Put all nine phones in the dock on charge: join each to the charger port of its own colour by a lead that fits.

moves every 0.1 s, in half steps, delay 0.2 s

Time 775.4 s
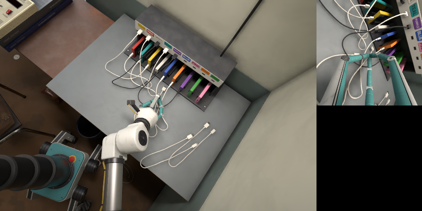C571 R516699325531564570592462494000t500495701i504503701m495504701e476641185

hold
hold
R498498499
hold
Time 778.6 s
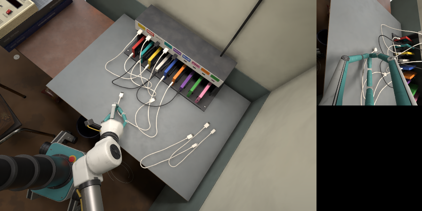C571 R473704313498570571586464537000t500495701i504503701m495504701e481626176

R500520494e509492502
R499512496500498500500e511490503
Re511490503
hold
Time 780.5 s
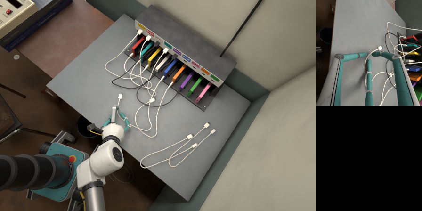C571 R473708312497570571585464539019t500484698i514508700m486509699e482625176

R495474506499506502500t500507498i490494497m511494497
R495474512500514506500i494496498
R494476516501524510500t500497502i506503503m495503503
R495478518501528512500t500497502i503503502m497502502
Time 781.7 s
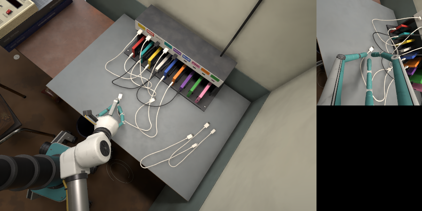C571 R473700317510570571597477510014t500486700i511507699m489507699e466640176

R496492507501512504500
hold
hold
R499498502
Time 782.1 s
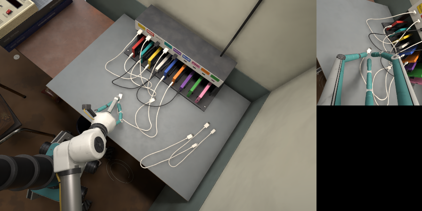C571 R473698320515570570598481498014t500486700i511507699m489507699e459646179

hold
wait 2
R501502512
R507504523500502500500
R511510536
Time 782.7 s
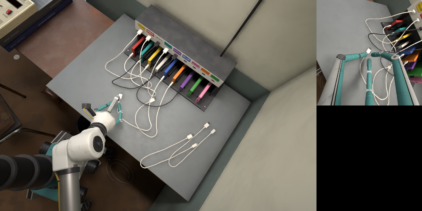C571 R473698320515570570598481498014t500486700i511507699m489507699e459647179

R513518544500504500500e514526542
R512528547e509528545
R509534543500504500500e501528539
R505536530
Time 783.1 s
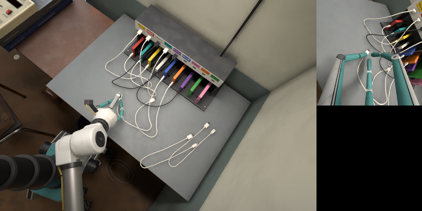C571 R475700325516570570598481496014t500486700i511507699m489507699e460651185

R503532516
R500526506500502500500
R499518502
R498512501
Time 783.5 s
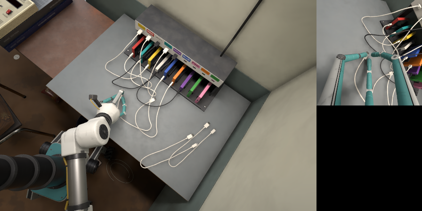C571 R476706330517570570598481495014t500486700i511507699m489507699e459654189

hold
hold
Rt500498501
Rt500497501
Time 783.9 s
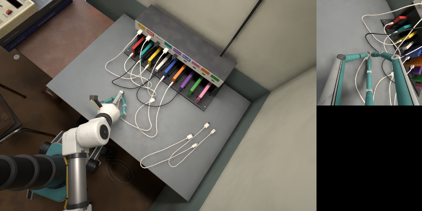C571 R476707330517569570598481494012t500488699i511507699m489507699e458655189

hold
Rt500494501i503501500m498501500
R498504501497500497500t500493501
R494502502496500495500t500493501m498501500
R490504503498500492500t500493502
R488504503501500489500t500493502
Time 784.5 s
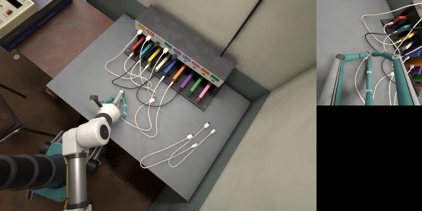C571 R476707330518569570598480494016t500487698i514508699m487507699e458655189

R488506503505502482500
R488504501508502477500i498499500m502499500
R485504498511502474500t500506499i496498499m505497499
R487504498513502473500t500510497i491495497m509495497
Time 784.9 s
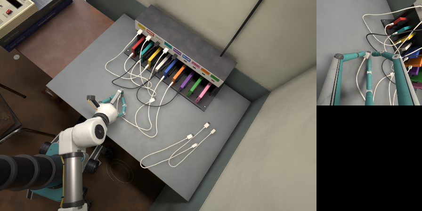C571 R475708331524567571596473493021t500480700i514508699m487508699e451658190

R489506497514502477500t500510497i491495497m509495497
R491504498511500482500i494497498
R493502498507500490500t500505499
Rm504496499
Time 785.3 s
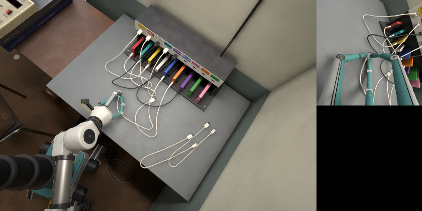C571 R474708331533558574592461490006t500488698i507504697m493505698e437660188

R498500501t500504499
Rt500502500i498499500m502497499
Rt500501500i500499500m500498499
Rt500501500i500500501
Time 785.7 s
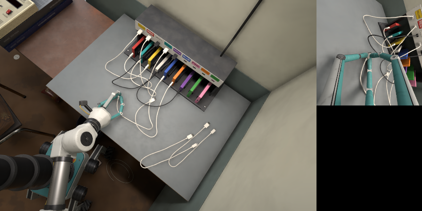C571 R474708331534556575591459490006t500488698i507504697m493505698e434660188

Rt500500499i501501501m499498500
Rt500499500m498499501
Ri501501500
R500498500500494500500i499500500m500499500
R502498499500486500500t500501500i500500499m501500500
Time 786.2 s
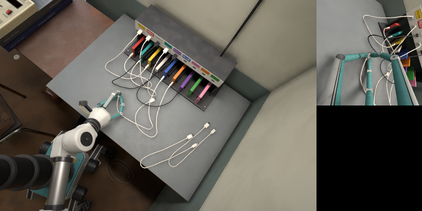C571 R474708331534556575591459490009t500487699i508505698m491505699e434660188

R502498499500480500500i499500500e580472483
R504498499500478500500t500503499i498499499m503499499
R502498499501480502500t500504499i497498499m504498498
R502498499501484502500t500504499i496497499m505497498
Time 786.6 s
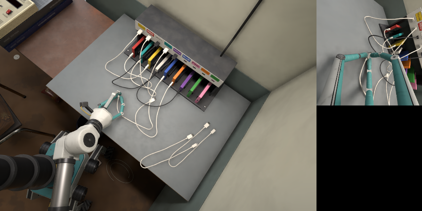C571 R474708331530556577591459495009t500487699i508505698m491505699e440658186

Rt500505499i494496498m506496498
Ri494496498m506495498
R498496501
R498492501t500505498
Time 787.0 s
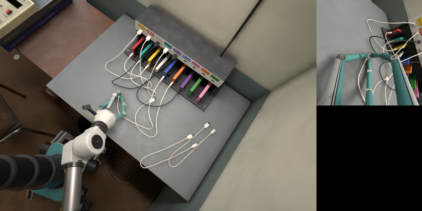C571 R474708331522556580592460503006t500489699i507504698m493505698e451654184

R498484501i495497498
R498478501m506496497
R498474501
R498474501t500506498i495497498m507495497
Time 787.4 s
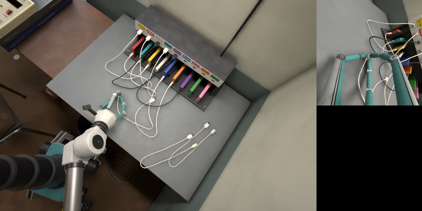C571 R474707331521556580592460504005t500489698i506504698m493504698e452653184

R498478501i494497498
R498484501
Ri494496497
R498494501m507494497
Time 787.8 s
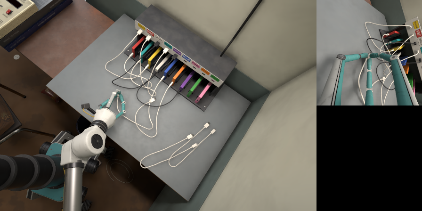C571 R474704331521556580592460504005t500489698i506504698m493504698e453653183

Rt500507498i493496497
Rm508494497
Rm508494496
hold
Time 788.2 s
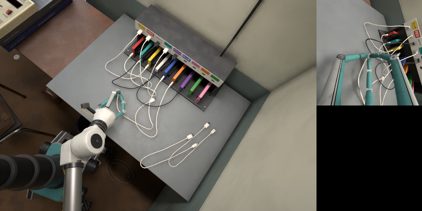C571 R474703331521556580592460504004t500489698i506504697m493504698e453652183

Ri493495497m509493496
Rt500508497
hold
Ri492495497m509493496
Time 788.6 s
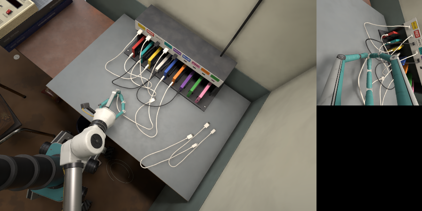C571 R474703331521556580592460504004t500489698i506504697m493504698e453652183

hold
hold
R508492498504502505500
R517484495507506510500
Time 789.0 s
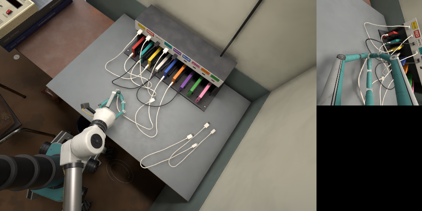C571 R474703331521556580592460504004t500489698i505504697m493504698e453652183

R524478491509508516500
R528476490512508519500
R536470489516510525500
R547464488519514530500
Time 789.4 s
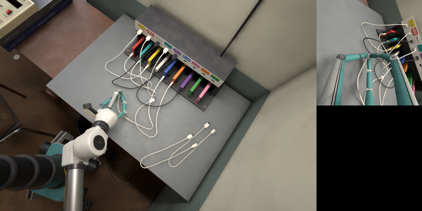C571 R476701330521555581593464500004t500489698i505504697m493504698e453651182

R555458488522516533500
R562456490523518535500
R564458492523518537500
R565458495523518537500
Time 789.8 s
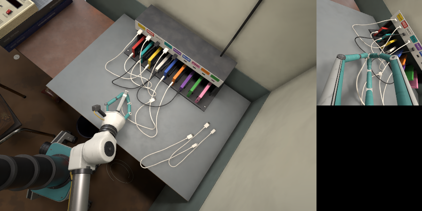C571 R483696328518550585597479492004t500489698i505504697m493504698e454648178

R566460499523518537500
R565462502525518536500
R566464506525518536500
R565466510525518536500
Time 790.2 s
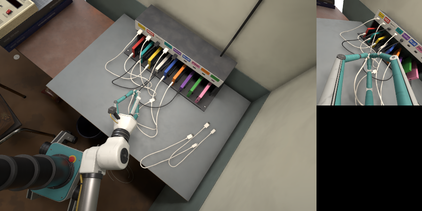C571 R493689327517542589598501481004t500489698i505504697m493504698e457645176

R567466514523518537500
R567468516523518537500
R564472521523518537500
R564474525523518537500
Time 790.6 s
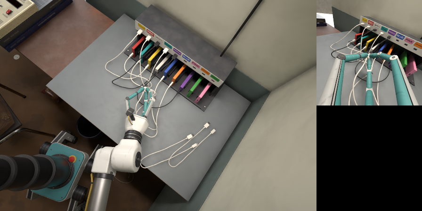C571 R506682329519531593592527473004t500489698i505504697m493504698e459645178

R562478528524516539500m509492496
R562480532524516539500
R561482536523518537500
R557486539523518537500
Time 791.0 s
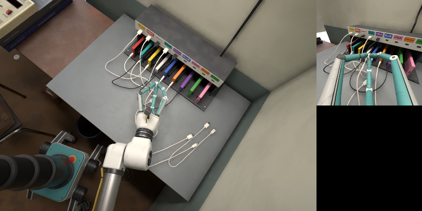C571 R516678333522523595582549470004t500489698i505504697m493504698e462648183

R555488544523518537500
R553492547523518537500
R553496551523518537500
R549500554523518537500
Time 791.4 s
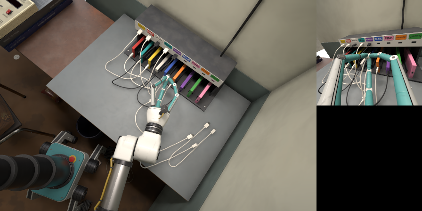C571 R525676338526516595569566470004t500489698i505504697m493504698e462653189

R541502555520516534500
R534502551517512528500
R524502541513510521500t500509497i491494496m511494495
R517502530511508516500
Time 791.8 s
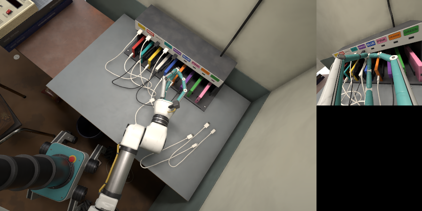C571 R535675347533509594550583475004t500489698i505504697m493504698e460662204

R512500519507506510500
R506498513504504507500
hold
R501498502501500502500
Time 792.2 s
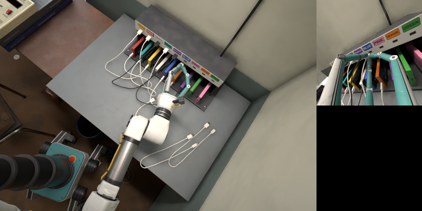C571 R539676352536506593542588478004t500489698i505504697m494505698e459664209

hold
hold
hold
hold
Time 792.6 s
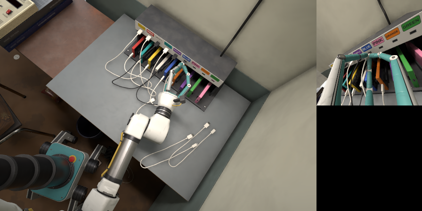C571 R539676352537506593540589478004t500489698i505504697m494505698e459664211

hold
hold
R495494497
hold
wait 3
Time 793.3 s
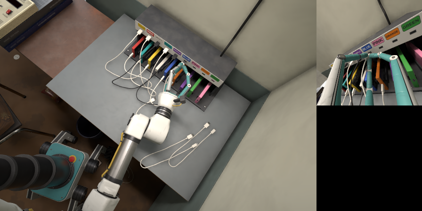C571 R539676352536506593540589478004t500489698i505504697m494505698e459664210

R498496501502500501500t500510497i490494496m512492495
R499496502504502505500
Ri489493496
R499494502
R501494502
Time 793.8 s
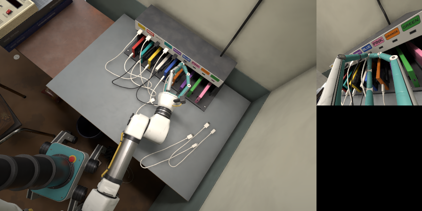C571 R539676353537506593538590479003t500490698i505504698m494505698e458665211

R501496502
Rt500507498i494496497m508494497
hold
hold
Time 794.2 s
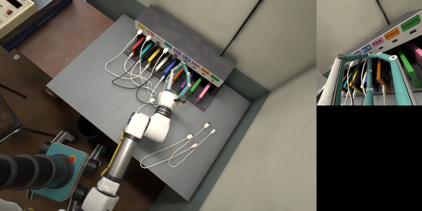C571 R540675353537506593537590479003t500490698i505503698m494505698e458665212

hold
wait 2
R498498499500502500500
hold
R496498499500504500500
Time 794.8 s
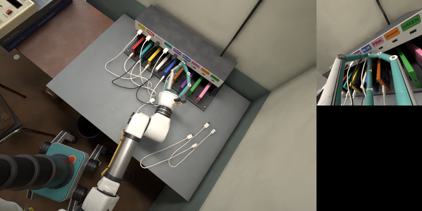C571 R540676353537506593537590479004t500490698i505504698m494505698e458665212

R498498501
hold
hold
R498496501i493495497m509493496
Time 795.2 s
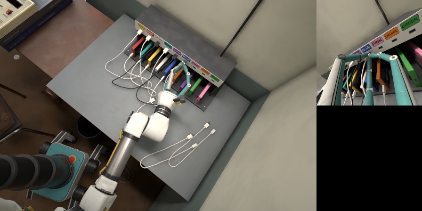C571 R540676353539506592537590479004t500490698i505504698m494505698e456666213

Rt500508498i492495497
Rm510493496
hold
Rt500509497i491494496
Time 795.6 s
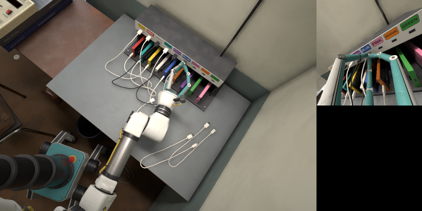C571 R540676353539506592537590479003t500490699i505503698m494505698e456667214

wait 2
Rt500510497i490494496m512492495
hold
R498496501
Rm512491495
hold
R499496502
hold
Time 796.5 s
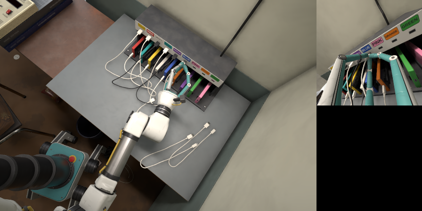C571 R540676353539506592537590479003t500490699i505504698m494505698e456667214

Rt500511496i489493495m513491494
Rt500512495i487492494m515490493
Rm515489493
hold
